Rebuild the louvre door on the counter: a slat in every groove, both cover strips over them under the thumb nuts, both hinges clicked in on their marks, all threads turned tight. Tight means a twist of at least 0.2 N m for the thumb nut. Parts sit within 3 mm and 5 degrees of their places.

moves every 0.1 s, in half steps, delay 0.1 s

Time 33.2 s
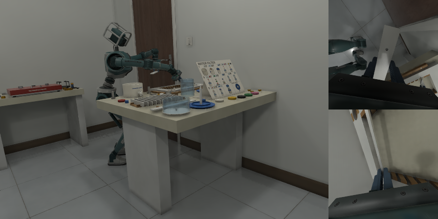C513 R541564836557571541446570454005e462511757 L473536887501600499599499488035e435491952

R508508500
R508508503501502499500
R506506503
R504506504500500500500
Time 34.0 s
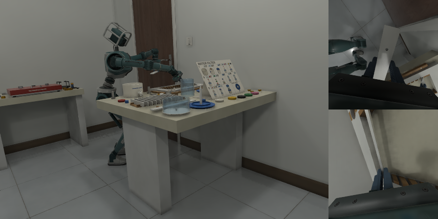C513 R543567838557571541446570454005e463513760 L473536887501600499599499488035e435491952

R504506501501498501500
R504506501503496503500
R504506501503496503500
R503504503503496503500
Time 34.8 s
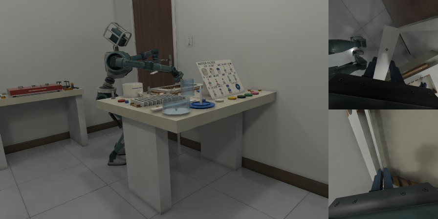C513 R544568838554571545446571454005e463515761 L473536887501600499599499488035e435491952

R513518510499500501500
R517522514
R515520513499500501510
R510514507500502500508
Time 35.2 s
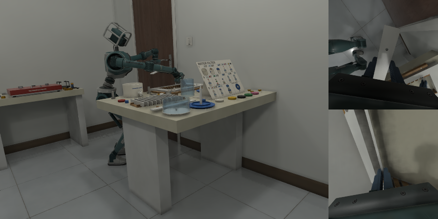C513 R547572841554571545446570454005e463516765 L473536887501600499599499488035e435491952

hold
R501498499499500499500
hold
hold
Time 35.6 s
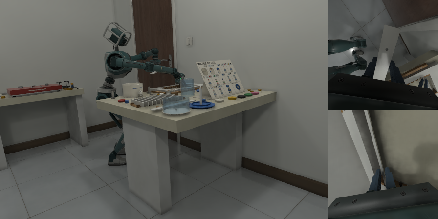C513 R548573841554571544445570454013e464517767 L473536887501600499599499488035e435491952

hold
R493488496
R485474487
R476450476
R471434467501500501500
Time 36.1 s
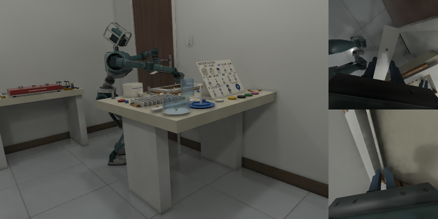C513 R546570840554571544446570454013e463516765 L473536887501600499599499488035e435491952

R470430443497500506500
R471442419493502510513
R473454401490502513500e475460429
R473464395490502513500e471466430
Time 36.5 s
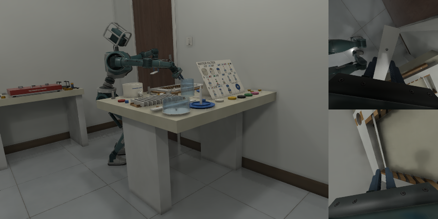C513 R539556826552575541442566452022e459506747 L473536887501600499599499488035e435491952

R473470392491502514500e467470432
R472480391490502515500
R473482389489502514500
R472488388489502514500
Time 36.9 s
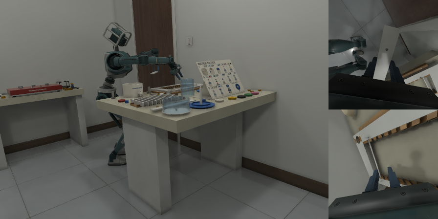C513 R534551806546581536436558449026e454501736 L473536887501600499599499489035e435491952

R472494388490504515500
R470498389490504515500
R470502389489502514500
R472502388489502514500
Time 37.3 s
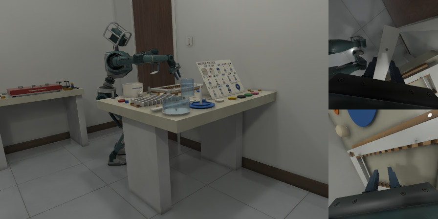C513 R528549783538588529429547447026e445499726 L473536887501600499599499488035e435491952

R472502388490504515500
R472502388490504515500
R472502388489502514500e466492474
R472502388489502514500e471488478
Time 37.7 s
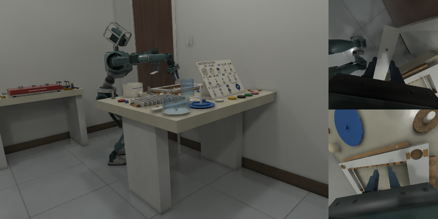C513 R522549760529594521424535445026e438499718 L473536887501600499599499488035e435491952

R470502389490504515500
R469504388490504515500
R470506387489502514500
R472508388489502514500
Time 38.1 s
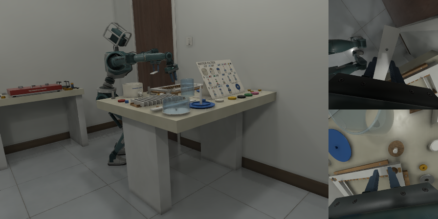C513 R516550736519597514420523445026e432498714 L473536887501600499599499488035e435491952

R472512391490504515500
R470516389490504515500
R470520389489502514500
R472524394490502513500
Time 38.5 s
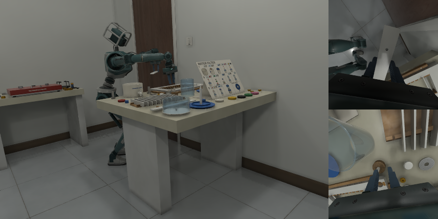C513 R509552713508599506417511445026e430498713 L473536887501600499599499488035e435491952

R476532409491502511500
R481538432493502510500
R491538462
R497532483497502503500
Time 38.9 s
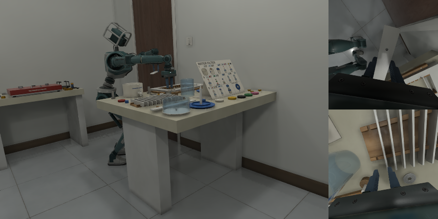C513 R504558694500600501416500446026e432500714 L473536887501600499599499488035e435491952

R500520494
hold
R500502500
hold
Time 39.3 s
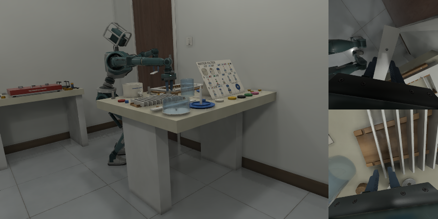C513 R504563692499600500415499447026e433502715 L473536887501600499599499488035e435491952

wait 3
R500508500500498500495
R500520500
R500530500
R500534500
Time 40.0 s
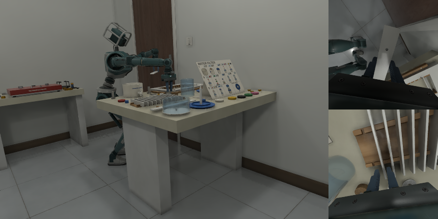C513 R504564691499600499416499446021e433503715 L473536887501600499599499488035e435491952

R500526500
R501518501
R501510501
hold
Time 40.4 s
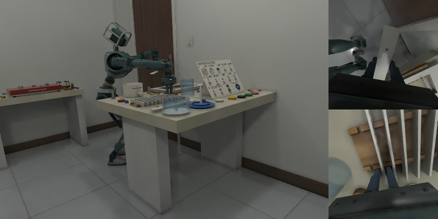C513 R504570691499600499416499446021e434505715 L473536887501600499599499488035e435491952

hold
R500500500500500500479
hold
hold
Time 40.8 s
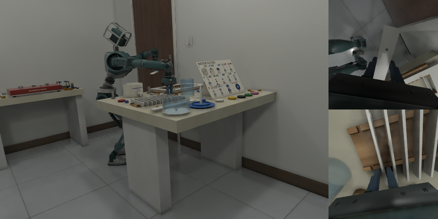C513 R504571692499600499416499446016e434505715 L473536887501600499599499488035e435491952

hold
hold
hold
R499484499
R499466501
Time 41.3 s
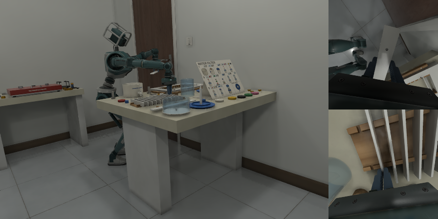C513 R504571692499600499416499446005e434505715 L473536887501600499599499488035e435491952

R496446513500500497500
R491438531503498494500e465470478
R481446563506498492500e445476467
R473464593507498487500e434486464
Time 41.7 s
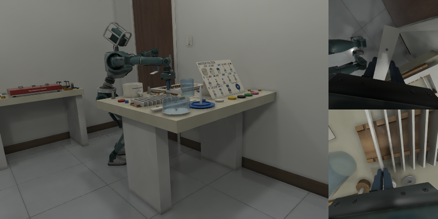C513 R502559696502600501416502445005e430501713 L473536887501600499599499488035e435491952

R469478609507498487500
R468480610510498487500
R469482611511498486500
R469486611511498486500
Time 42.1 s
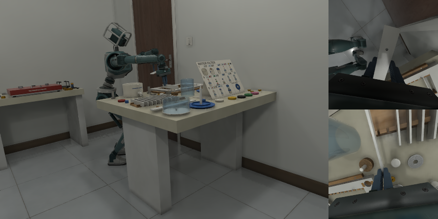C513 R496555718511599506418513444005e417499706 L473536887501600499599499488035e435491952

R469490611510498487500
R469494611509498486500
R473496613509498486500
R475498614510498487500
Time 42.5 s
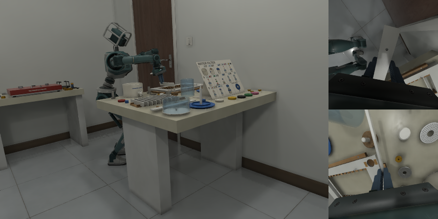C513 R490553741522597512421525445005e410500704 L473536887501600499599499488035e435491952

R485500616511496486500e514496506
R499500616510496485500e532492510
R517498615510498485500
R534498612510498485500
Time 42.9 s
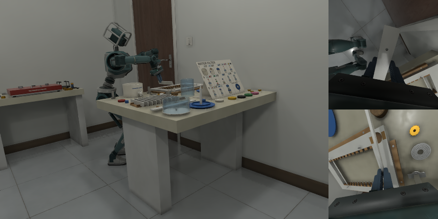C513 R488552765531593519425536445005e413500705 L473536887501600499599499488035e435491952

R550498605512498483500
R563498598510498485500
R570498594510498485500e579500549
R575500591510496485500e577500556
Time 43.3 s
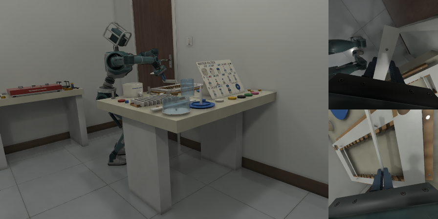C513 R499552787541588526430548447005e429500712 L473536887501600499599499488035e435491952

R577502590510498485500
R575506589509498486500
R577508590509498486500
R575512589509498486500
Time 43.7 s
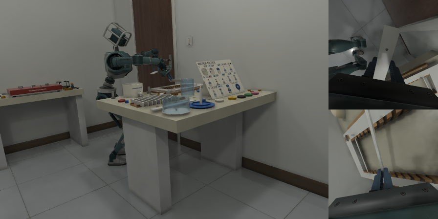C513 R514553806548581533436558449005e444501725 L473536887501600499599499488035e435491952

R577514587510498485500
R574518584510498485500
R564528571509498489500
R553536554506500492500
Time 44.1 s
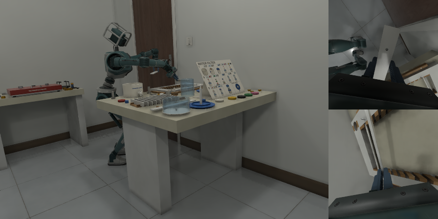C513 R531558827555573540444568453005e458508744 L473536887501600499599499488035e435491952

R536536532503500494500
R520532514
R510520502
R504512499
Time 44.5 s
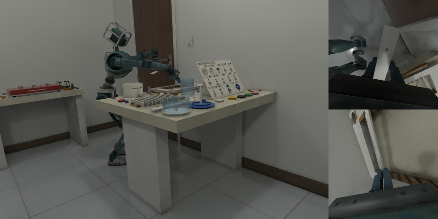C513 R536564831557571541446570454005e460511750 L473536887501600499599499488035e435491952

hold
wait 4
R500500500
R503502503
R504504504e503494506
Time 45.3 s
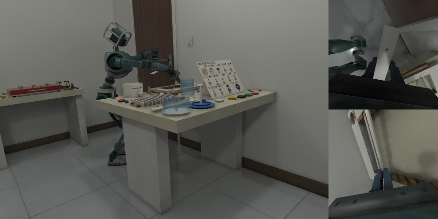C513 R536564831557571541446570454005e460512750 L473536887501600499599499488035e435491952

R504506504
R504506504
R504508504499500499500
R504508507
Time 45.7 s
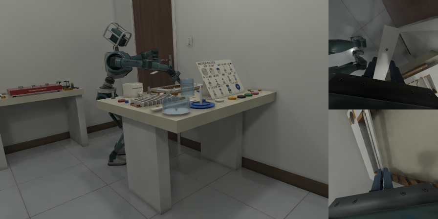C513 R537566832557571541446570454005e461512752 L473536887501600499599499488035e435492952

R503508509
R503506506
R503506503501498501500
R503504503
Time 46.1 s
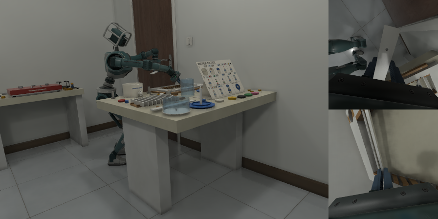C513 R538567834558571540446570454005e461513753 L473536887501600499599499488035e435492952

R503504503503496503500
R504504501503496503500
R504504501503496503500
hold
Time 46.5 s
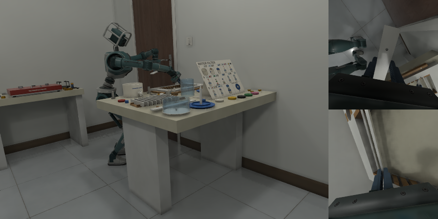C513 R538568834555571543446570454005e461513754 L473536887501600499599499488035e435492952

hold
hold
R507508504501500501500
R514518509
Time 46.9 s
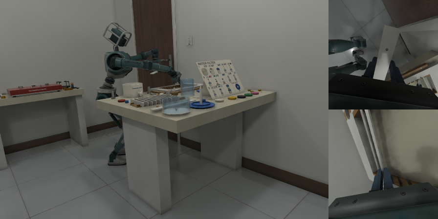C513 R539568834555571544446570454005e461513754 L473536887501600499599499488035e435492952

R517522512
R515520513500500500510
R510512507500500500508
R503506503
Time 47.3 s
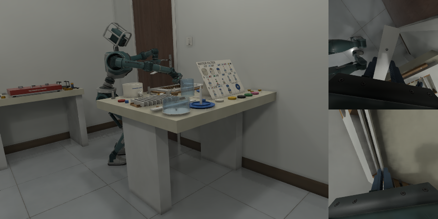C513 R542572836554571545446570454007e462516758 L473536887501600499599499488035e435492952

hold
R500500500
hold
hold
R492488494
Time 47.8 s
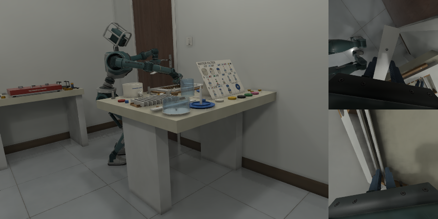C513 R542573837554571545446570454013e462516759 L473536887501600499599499488035e435492952

R485474487
R478452477
R472436466499500501500
R468446439496500507500
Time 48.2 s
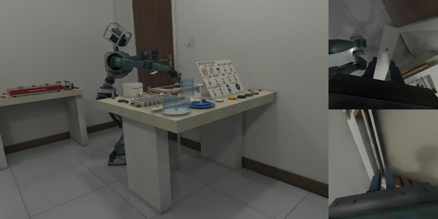C513 R539566833554571544446570454013e461513754 L473536887501600499599499488035e435492952

R468466413494502511513
R470486395491502514500
R472494391490502515500
R472498391490502515500e461478437
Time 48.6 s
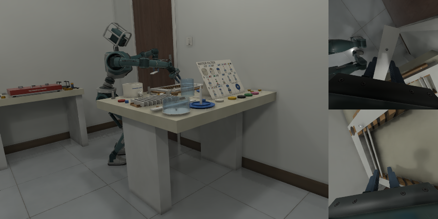C513 R532559815549577540440563451026e456507740 L473536887501600499599499488035e435492952

R472500391489502514500 Le500494500
R470500389489502514500
R470500389490502515500
R470502389490502515500
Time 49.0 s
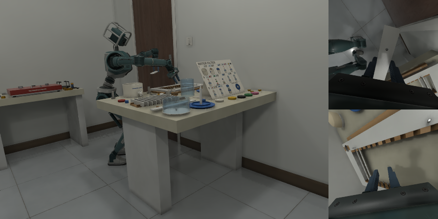C513 R526559792541585533433553448026e447503728 L473536887501600499599499488035e435491952

R472498391490502513500
R472496391490504513500
R472496391490504515500
R472498391490502515500
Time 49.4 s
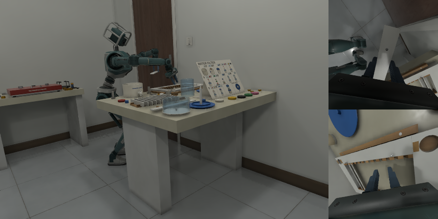C513 R520558769533591526427542446026e438502718 L473536887501600499599499488035e435491952

R470498389489502514500
R470498389489504514500
R472498391490504515500
R472498391490502515500
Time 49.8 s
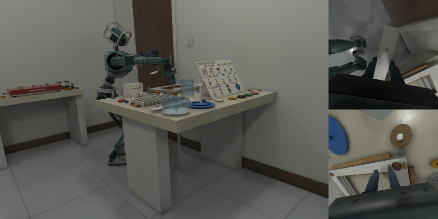C513 R513558746524595519422530445026e430501713 L473536887501600499599499488035e435491952

R472498391490502513500
R469496391490502513500
R469496391489502514500
R470496392489504514500
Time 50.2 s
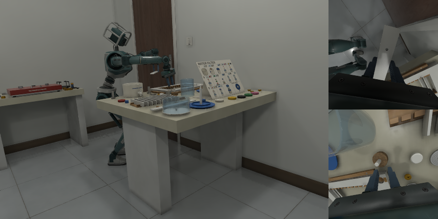C513 R507557723514598512419519445026e425501710 L473536887501600499599499488035e435491952

R472498391489504514500
R470498389489504514500
R472500394490502513500
R476510409491502511500
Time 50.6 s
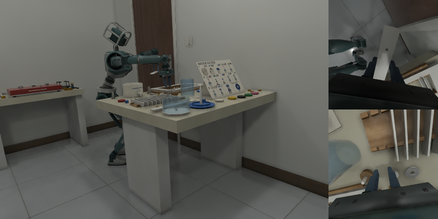C513 R501556700505600504416506446026e424500709 L473536887501600499599499488035e435491952

R481524429493502510500
R488530459
R496528482497500503500
R499518496
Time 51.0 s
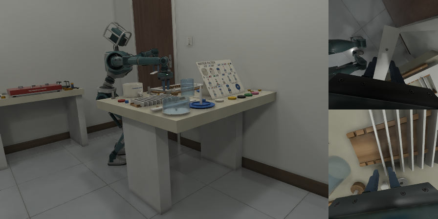C513 R497561688499600501416500446026e427501711 L473536887501600499599499488035e435491952

R500510500
Re500492500 Le500502500
hold
hold
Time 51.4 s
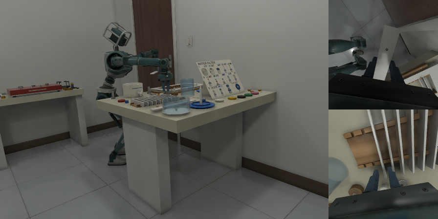C513 R497563687498600500416499446026e427502711 L473536887501600499599499488035e435491952

hold
hold
R500510500499500499495
R500520500
R501528499
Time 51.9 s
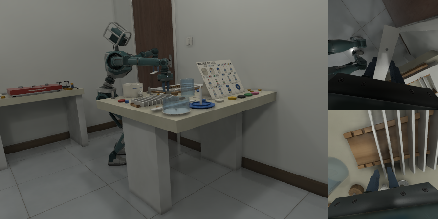C513 R497564687499600500416499446021e427501711 L473536887501600499599499488035e435491952

R501532499
R500528500
R500518500
R500508500
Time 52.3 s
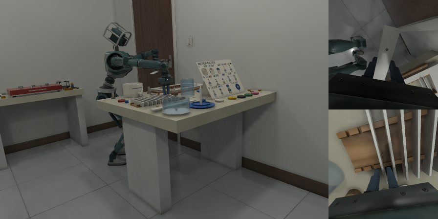C513 R497570687499600500416499446021e427503711 L473536887501600499599499488035e435491952

R500504500
hold
R500500500500500500479
hold
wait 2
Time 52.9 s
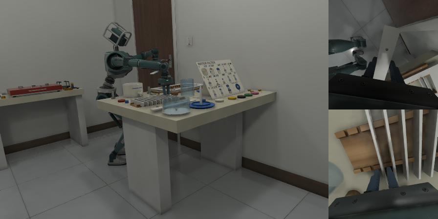C513 R497570687499600500416499446021e427504711 L473536887501600499599499488035e435491952

hold
hold
hold
hold
